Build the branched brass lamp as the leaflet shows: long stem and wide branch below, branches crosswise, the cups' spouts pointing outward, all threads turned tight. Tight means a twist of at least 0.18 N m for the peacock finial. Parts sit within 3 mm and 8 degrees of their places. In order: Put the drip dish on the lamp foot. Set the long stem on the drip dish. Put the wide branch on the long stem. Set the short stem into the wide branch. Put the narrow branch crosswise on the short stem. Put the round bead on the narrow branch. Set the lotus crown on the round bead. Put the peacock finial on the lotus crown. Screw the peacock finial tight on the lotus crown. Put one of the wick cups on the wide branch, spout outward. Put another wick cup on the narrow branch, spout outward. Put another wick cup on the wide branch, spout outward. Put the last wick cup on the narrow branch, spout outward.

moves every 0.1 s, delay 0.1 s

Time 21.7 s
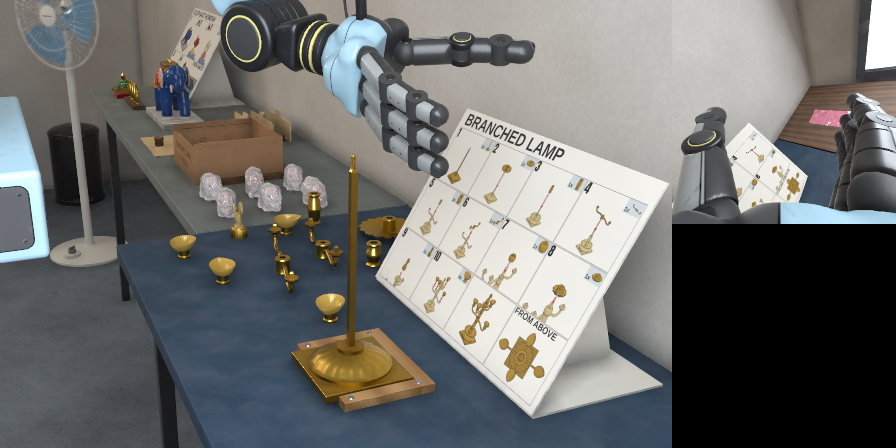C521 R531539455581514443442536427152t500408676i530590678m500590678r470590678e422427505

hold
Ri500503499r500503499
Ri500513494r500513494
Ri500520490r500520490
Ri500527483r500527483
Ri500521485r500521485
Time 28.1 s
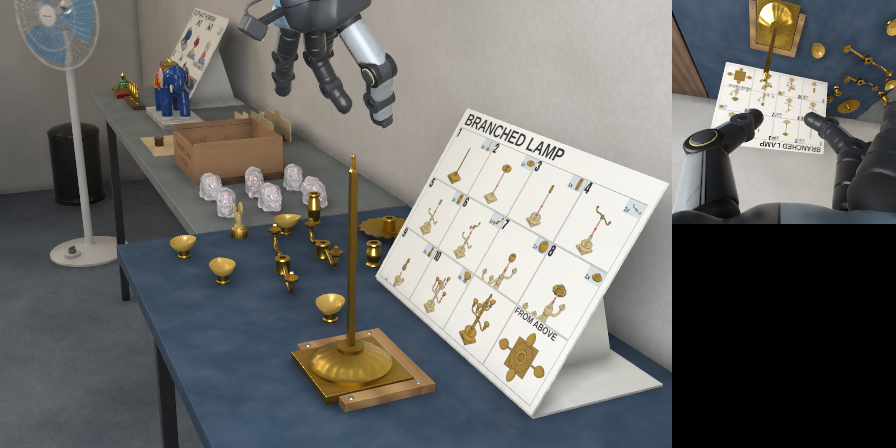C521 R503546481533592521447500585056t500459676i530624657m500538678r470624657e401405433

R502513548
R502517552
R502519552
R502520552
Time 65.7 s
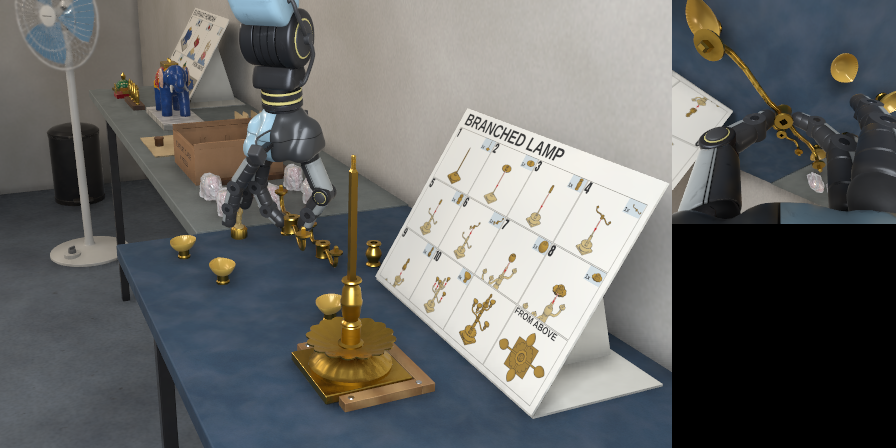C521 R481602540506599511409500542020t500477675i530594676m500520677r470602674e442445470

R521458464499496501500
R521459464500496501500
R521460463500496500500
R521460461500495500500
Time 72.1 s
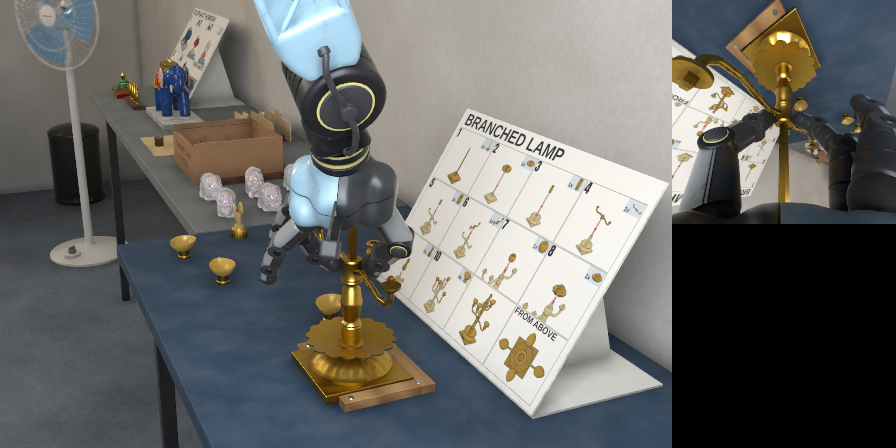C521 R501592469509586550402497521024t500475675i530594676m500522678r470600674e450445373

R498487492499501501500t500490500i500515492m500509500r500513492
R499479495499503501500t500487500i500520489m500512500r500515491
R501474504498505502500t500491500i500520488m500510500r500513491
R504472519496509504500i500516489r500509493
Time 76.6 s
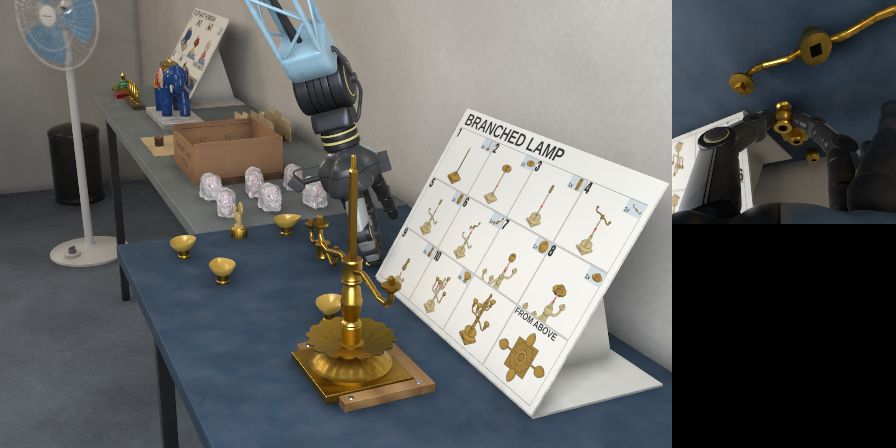C521 R512623558529596497512500599019t500477675i530621660m500519677r470621660e444474495

Rt500510497i500492506m500486495r500492506
Ri500492506r500492506
Ri500492505r500492505
Ri500492505r500492505
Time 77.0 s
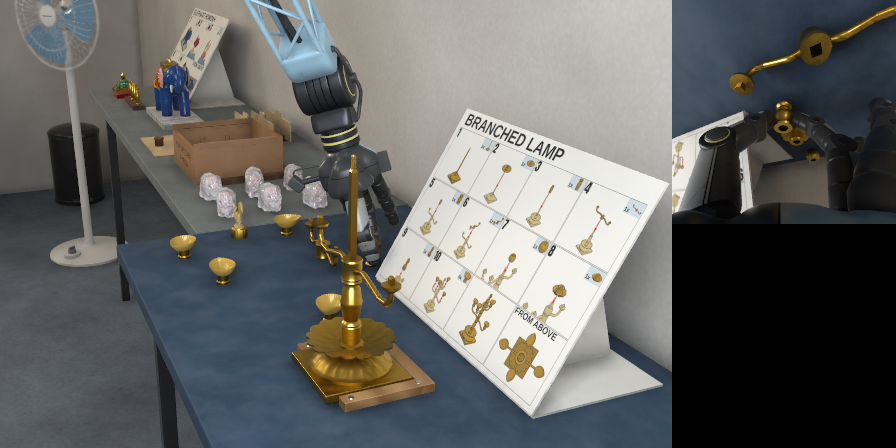C521 R512623558529596497512500599018t500478675i530612667m500519677r470611667e444474495

Ri500492505r500492505
Ri500492505r500492505
R500499499i500492504r500492504
R500492499i500493503
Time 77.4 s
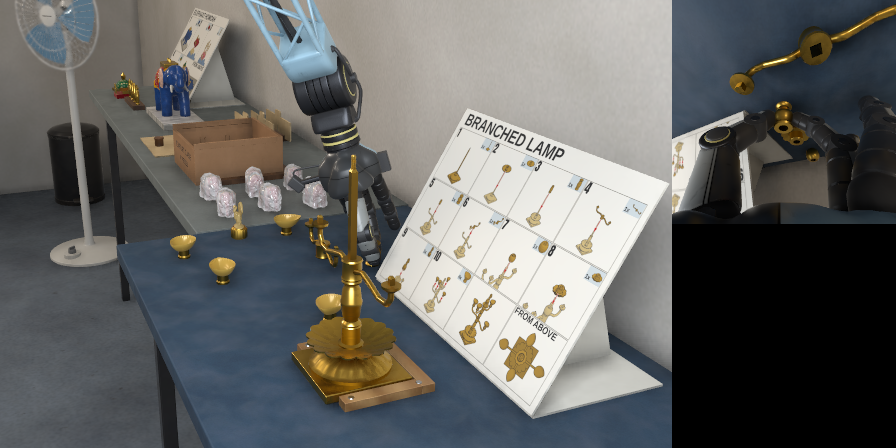C521 R512623558529596497512500599018t500478675i530602673m500519677r470601673e444474495

R500484498i500495502r500496502
R498473494i500497502r500497501
R497465487500501500500t500510497i500498501m500485495
R496458479500502500500m500483494e495463477
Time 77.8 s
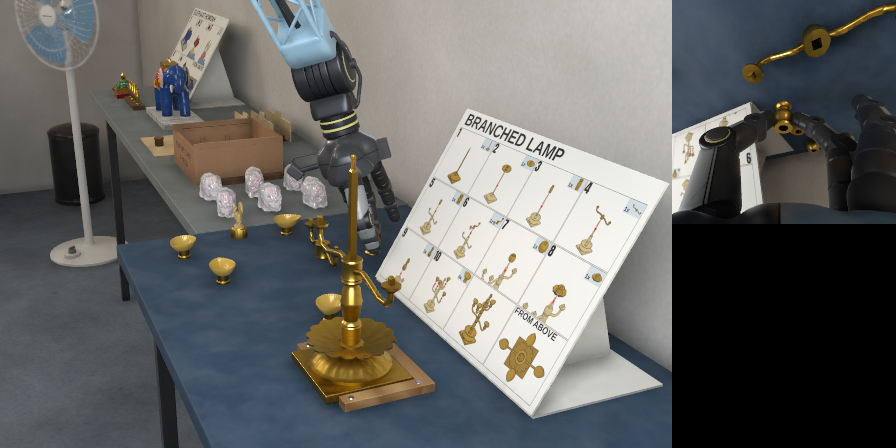C521 R512615556530595497512500599018t500478675i530596676m500519677r470595676e443469493

R495457472500502501500t500511497e494460473
R495459466500502501500t500511496e492459471
R495460463500503501500e490460471
R495462461499503501500e489462470
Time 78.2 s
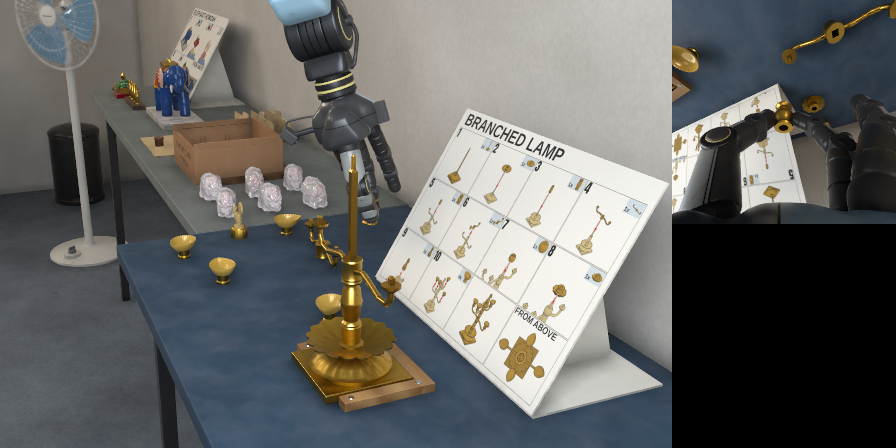C521 R510598545529596497514499599018t500478675i530595676m500519677r470594676e440453483

R496463459499503501500e488464469
R496464459499503500500e487466468
R496464458500504500500e486467467
R495465458
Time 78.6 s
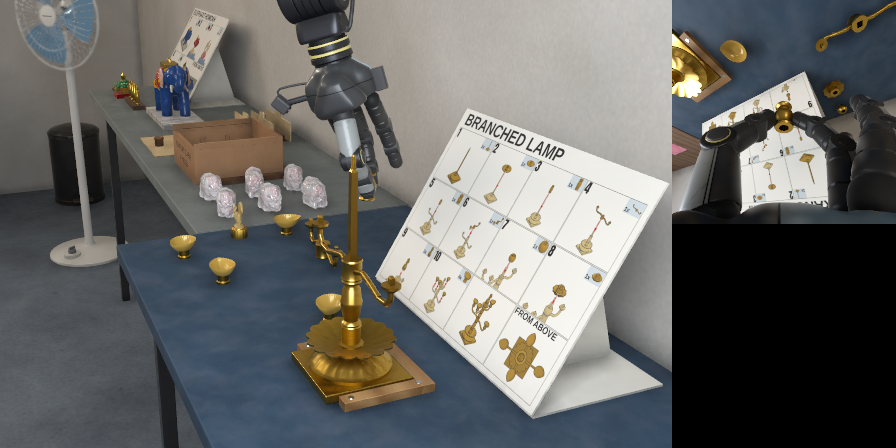C521 R508583528529595496519499598018t500478675i530595676m500519678r470595676e434438470

R496466457499503501500
R496466457499504501500
R496467457499504501500
R495467456500503501500
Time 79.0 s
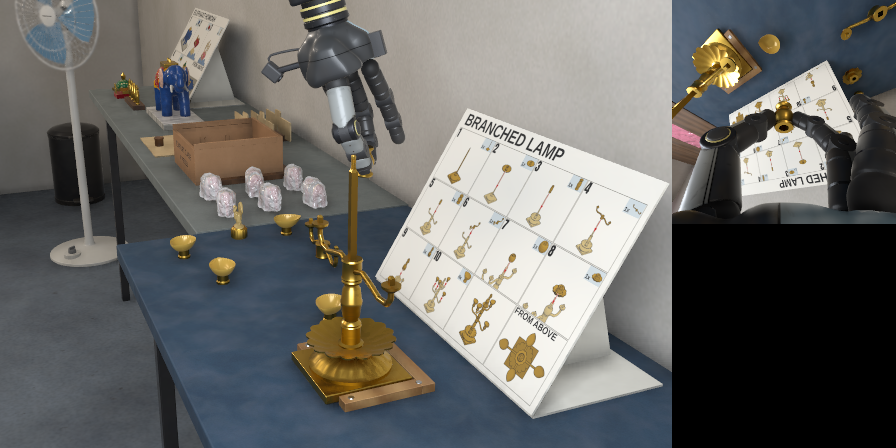C521 R506569511529596494523499597018t500478675i530595676m500519678r470595676e427425457

R495468456500503501500
R495469455499503500500
R495470455499503500500
R495472455500503501500
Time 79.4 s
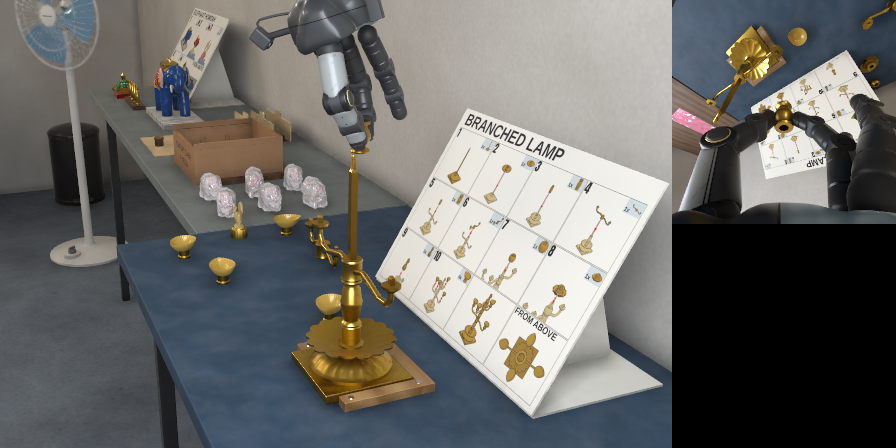C521 R504556493529596493527499596018t500478675i530595676m500519678r470595676e418415444

R496476455500504501500
R497484459
R497492466499502500500
R498501478499502500500
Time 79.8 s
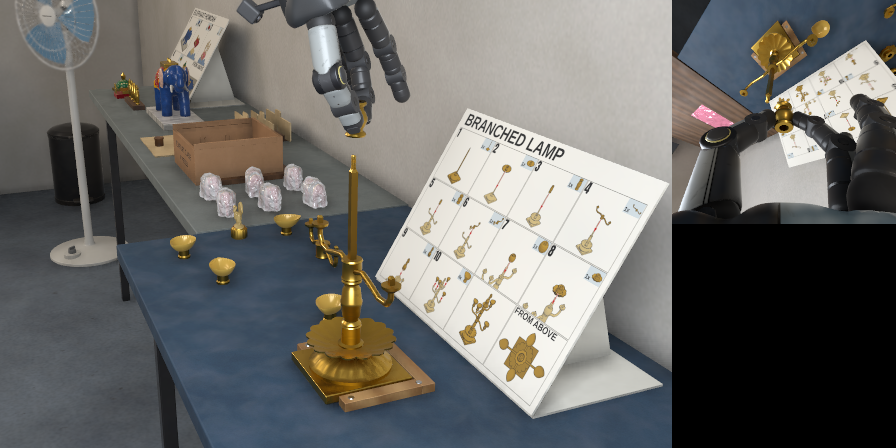C521 R502548475528596493530498595018t500478675i530595676m500519678r470595676e408408433

R498508487
R500507496
hold
hold
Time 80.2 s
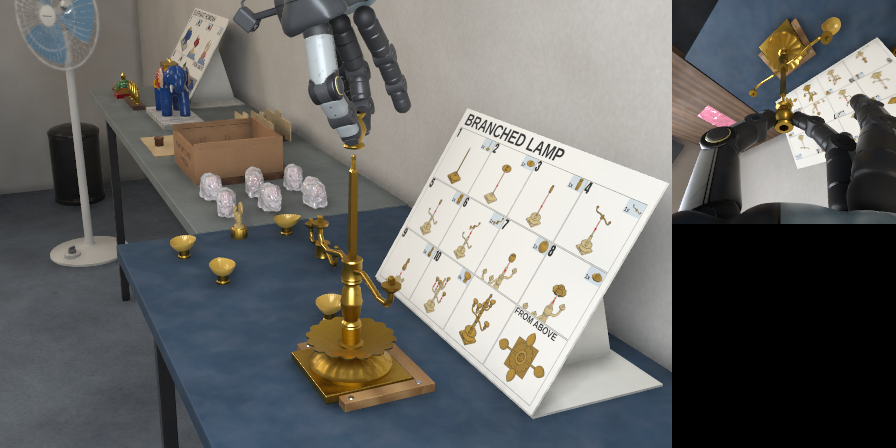C521 R502550470528596492532499595018t500478675i530595676m500519678r470595676e407407431

hold
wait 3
R499504499501500500500
R499508498502500500500
R499511498502500500500
